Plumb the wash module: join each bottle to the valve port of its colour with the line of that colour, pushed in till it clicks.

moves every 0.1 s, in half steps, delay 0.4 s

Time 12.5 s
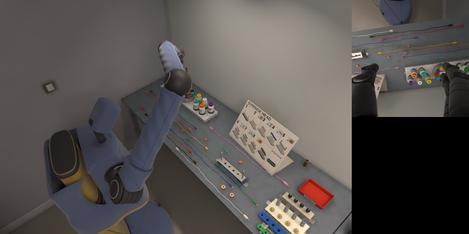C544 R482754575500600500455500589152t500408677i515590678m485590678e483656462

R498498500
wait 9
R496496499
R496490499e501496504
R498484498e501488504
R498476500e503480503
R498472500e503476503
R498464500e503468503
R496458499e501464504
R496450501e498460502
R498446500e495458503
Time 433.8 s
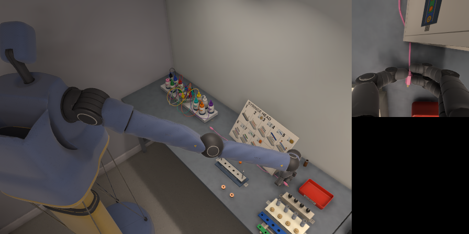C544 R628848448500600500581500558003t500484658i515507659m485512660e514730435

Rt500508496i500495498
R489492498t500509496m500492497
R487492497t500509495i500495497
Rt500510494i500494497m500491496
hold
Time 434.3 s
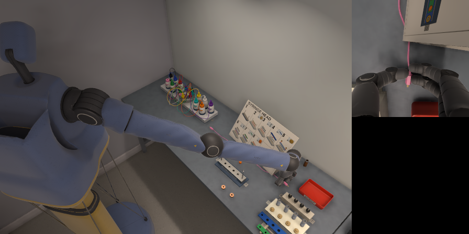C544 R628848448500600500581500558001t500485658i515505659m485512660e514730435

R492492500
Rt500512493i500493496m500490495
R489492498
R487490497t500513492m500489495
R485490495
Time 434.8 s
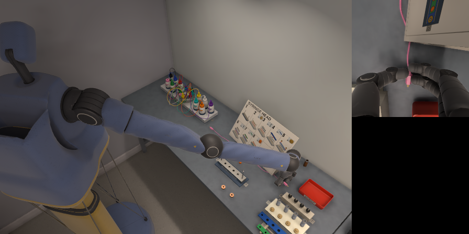C544 R628848447500600499581500558000t500485659i515504659m485512660e514731434

R485488495t500514491i500492495m500488494
R484490493
R482490494
R482490494t500515490i500492495m500486494
R484490493
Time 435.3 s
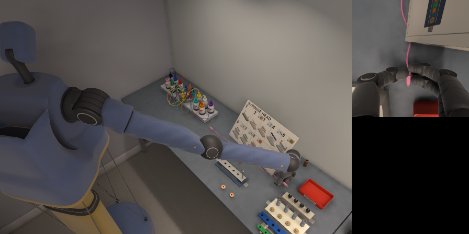C544 R627848447500600499581500558000t500486660i515503659m485511660e513733432

R485492495t500516489i500491494
R485492495t500517489i500490494m500485493
R485492495
R484492493t500518488m500484492
R484492493t500519487i500489493
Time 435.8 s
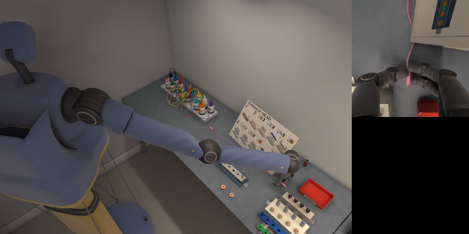C544 R624847445501600499581500558000t500485660i515503659m485511660e511736429

R484492493
R485492495t500520486i500488492m500483491
R485494495
R486494493
R486492493t500521485i500487492m500481490
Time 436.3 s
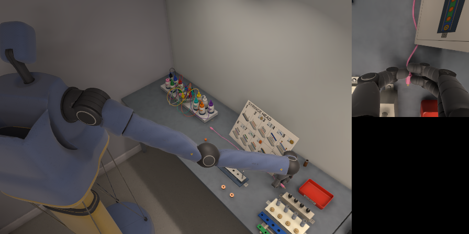C544 R621846444501600499582500558000t500486660i515502659m485511660e508739426

R485494495
R485494495t500522484i500487491
R487494495
R487494495t500523483i500486490m500480489
R487494495
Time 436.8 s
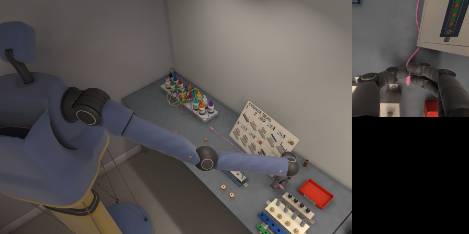C544 R619846442501600499582500558000t500486661i515501659m485511661e506742423

R485494495t500524482i500485489m500479488
hold
hold
R496494499
hold
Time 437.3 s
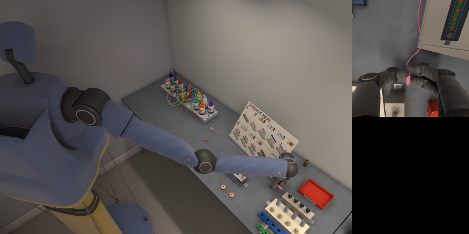C544 R617845441501600499581500558000t500486661i515501659m485511661e504744421

hold
hold
hold
R496496501
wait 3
R493494497
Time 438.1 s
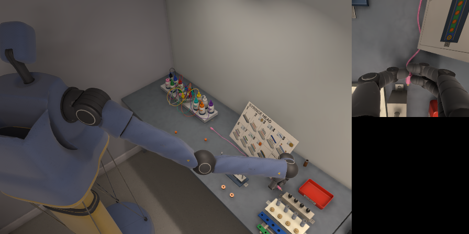C544 R616846441501600500581500558000t500486661i515501659m485511661e504744421

R491494496
R489494494
R487494495
R485494495
R485494495
R487492495
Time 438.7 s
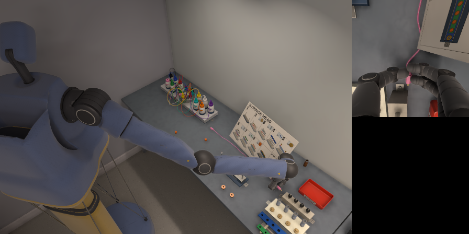C544 R616845440501600500582500558000t500486661i515501659m485511661e504745420

R486494493
R486494493
R487494495
R487492495
R487492495
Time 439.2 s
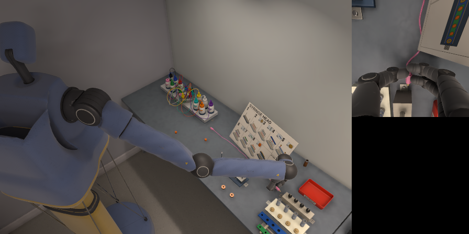C544 R613845439501600500582500558000t500486661i515501659m485511661e501747418

R487492495
R487494495
R486494493
R486494493
R487494495e497504503
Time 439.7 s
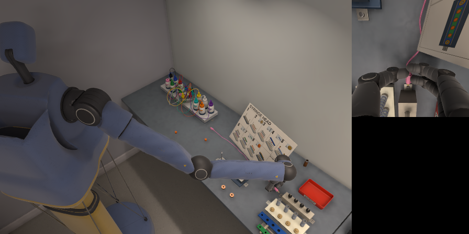C544 R611844437501600500581499558000t500486661i515501659m485511661e499749416

R487492497
R487492497
R489492494t500525481m500478487
R487494495
R487494495
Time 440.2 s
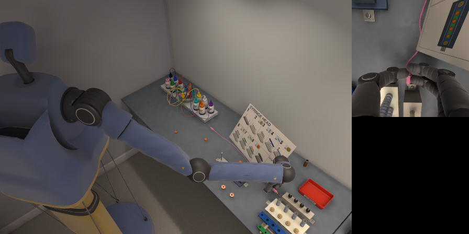C544 R608844436501600500582499558000t500486661i515501659m485511661e497752415

R487494495
R487492495
R487492495
R487492495
R489492494
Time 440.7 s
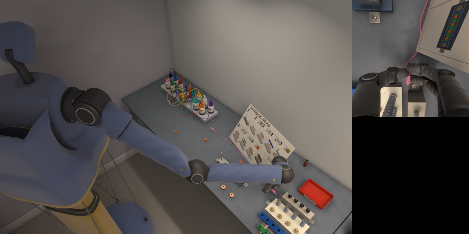C544 R606843434501600500582500558000t500486661i515501659m485511661e495754414

R489492494
hold
R493494497
hold
hold
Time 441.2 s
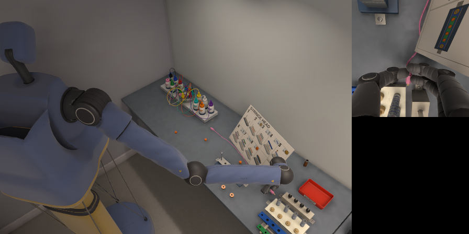C544 R603842433501600500582499558000t500486661i515501659m485511661e494755413

hold
R496502501
R496508501
R496510499
R496510499
R496510501
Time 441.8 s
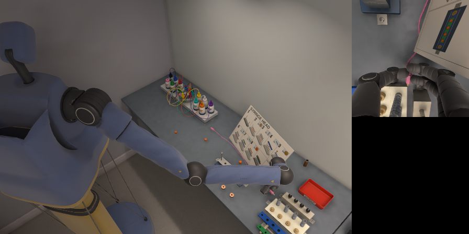C544 R603843433501600500581500558000t500486661i515501659m485511661e493756412

R496508501
R496504501
R494500501500500498500
hold
R496496499
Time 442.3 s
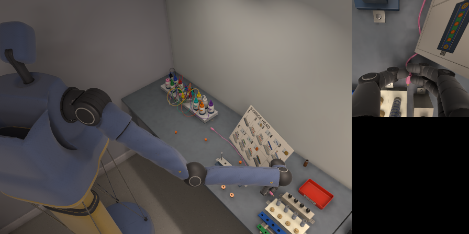C544 R603847433501600500582500558000t500486661i515500659m485511661e493756412

hold
Rt500517486i500493493m500485491
Rt500503495i500508499m500499497
Rt500493499i500518501m500508499
Rt500491499i500519502m500509500
Rt500492499i500514502m500509501
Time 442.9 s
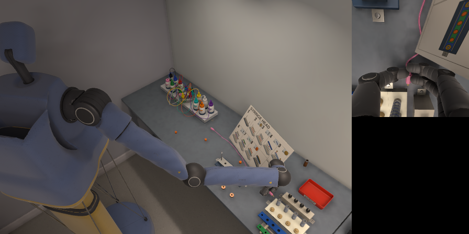C544 R603847433501600499581499558000t500486661i515500659m485511661e492757412

Rt500497499i500505501m500504501
Rm500501500
hold
hold
R496494501
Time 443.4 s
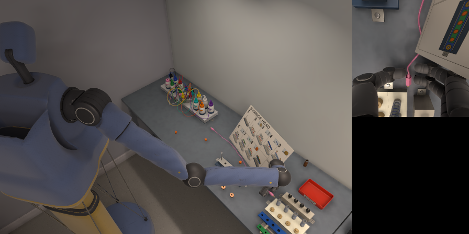C544 R603847433501600499582499558020t500478659i515520660m485520660e492757412

hold
R496492501
R496484499
R495476497e506496509
R493472495502502500500e491524543
R483476489e476550577
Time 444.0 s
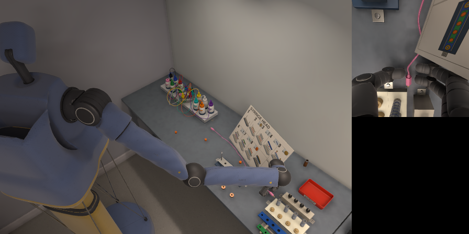C544 R603847433501600499582499558020t500478659i515520660m485520660e492757412

R477480489500504500500e473550584
R470482486498506500500e471544576
R457486479496506501500e466542569
R446492479496506501500e458544562
R443498492496508501500e454544553
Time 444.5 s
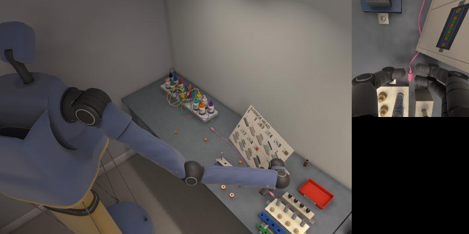C544 R601842431502600501583498556020t500478659i515520660m485520660e487766426

R447502509496510501500e452540541
R453504529498508500500e451536529
R460506541498506500500e455532518
R469508546498506500500e460528506
R483508545500506500500e471522496
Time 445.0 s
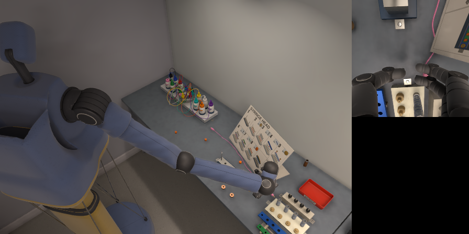C544 R589841427501600501587499550020t500478659i515520660m485520660e475778448

R498506539500504500500e486512483
R506502529e499502476
R510498518e509496477
R511496514
R511496512
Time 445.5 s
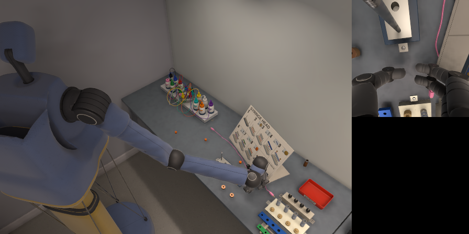C544 R582844438501600500590499545020t500478659i515520660m485520660e465785454

R508496510
R508494510
R510494510
R510496510
R510496510
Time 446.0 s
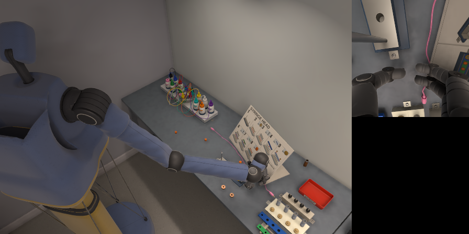C544 R585845443501600499590500544020t500478659i515520660m485520660e466784452

R511496512
R508496509
hold
R498496500
hold
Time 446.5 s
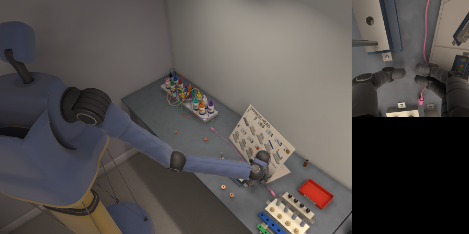C544 R589845446501600499590500544020t500478659i515520660m485520660e469783450

hold
hold
hold
hold
R500496498
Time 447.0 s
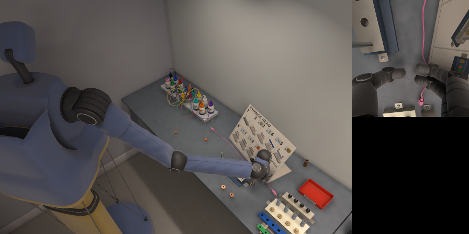C544 R590845447501600500590499544020t500478659i515520660m485520660e469782450

hold
hold
R498496500
hold
R498494498
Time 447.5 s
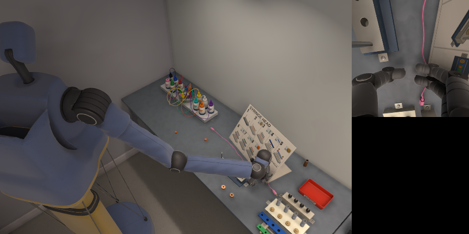C544 R590845447501600500590499544020t500478659i515520660m485520660e469782450

R494492491500496500500
R492490483500488500500
R498490474500478500500
R505488466500470498500
R511488465500466500500
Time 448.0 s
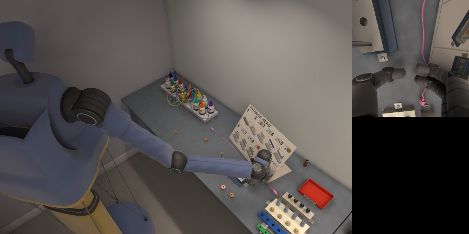C544 R590844447501600499589500545020t500478659i515520660m485520660e469782450

R515490466500464500500e526482460
R520492467500464500500e523482454
R522492471500466500500
R525492474500464498500
R526496480500464498500
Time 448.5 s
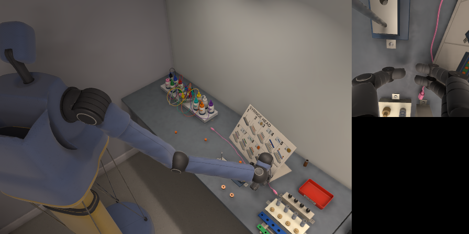C544 R592843439501600500576499565020t500478659i515520660m485520660e473780446

R527496492500472500500
R523496503500480500500
R513496514500488500500
R506496517
R503494522
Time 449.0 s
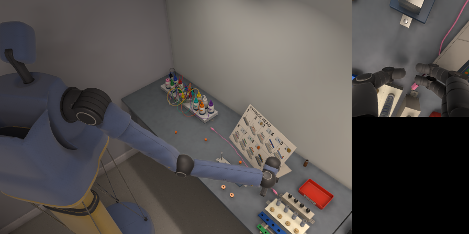C544 R599843433501600499550500587020t500478659i515520660m485520660e482772435

R503494522
R502494520
R502496518
R502496520
R502494520
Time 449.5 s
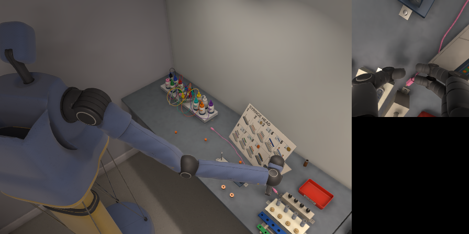C544 R603843437501600499544500590020t500478659i515520660m485520660e484770434

R502494520
R503494522
R503496522
R500496520
R500496520
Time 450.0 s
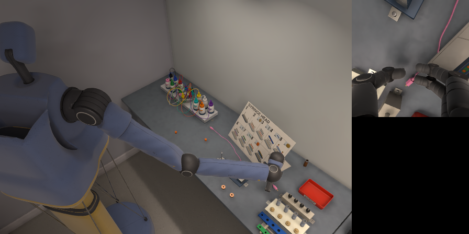C544 R605843442501600499544500590020t500478659i515520660m485520660e486769436

R502496520
R502494520
R502494520
R502496520
R502496518
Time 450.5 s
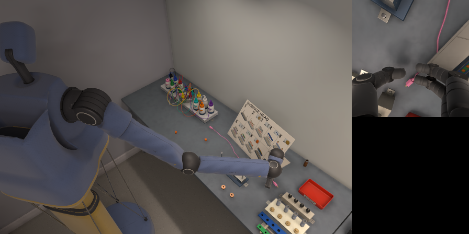C544 R606843448501600499544500590020t500478659i515520660m485520660e487768438

R499496513
R497494505
hold
hold
hold
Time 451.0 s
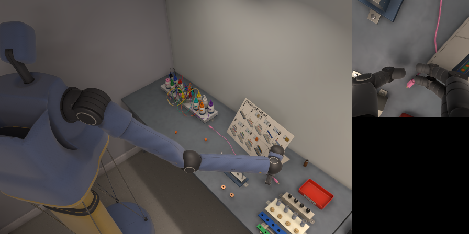C544 R608843453501600499544500590020t500478659i515520660m485520660e488767439

hold
hold
hold
hold
hold
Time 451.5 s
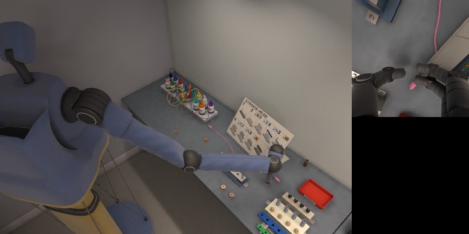C544 R608843454501600499544500590020t500478659i515520660m485520660e488767439

hold
hold
R498492490502496500500
R502490481502490500500
R511486475500482500500
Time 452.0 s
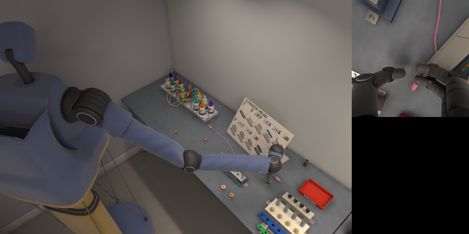C544 R608843454501600499544500590020t500478659i515520660m485520660e488767439

R520484471500474500500
R527484474500468500500
R529486483500464498500
R525486493500464498500
R522488499500466500500
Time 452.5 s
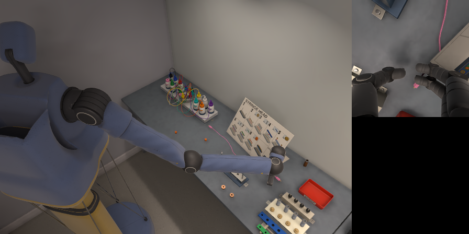C544 R610842450501600500535500594020t500478659i515520660m485520660e492762435

R521488504500464500500
R518490506502466500500
R514492509502468500500
R510490510500474500500
R506492509500480498500
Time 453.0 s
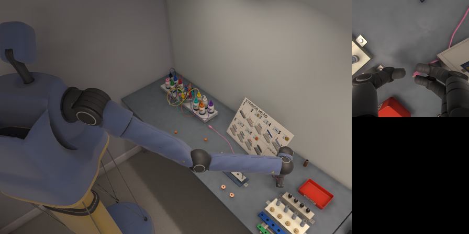C544 R618840447501600499502501600020t500478659i515520660m485520660e502749429

R502492508502486498500
R497494503
hold
hold
hold
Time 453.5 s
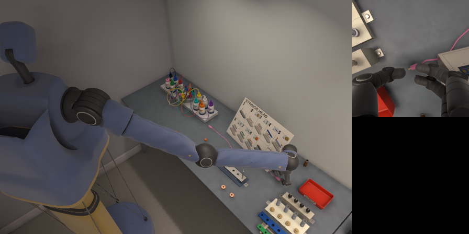C544 R623839449501600499476501597020t500478659i515520660m485520660e507742429

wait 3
R492494502
hold
hold
R494494501
hold
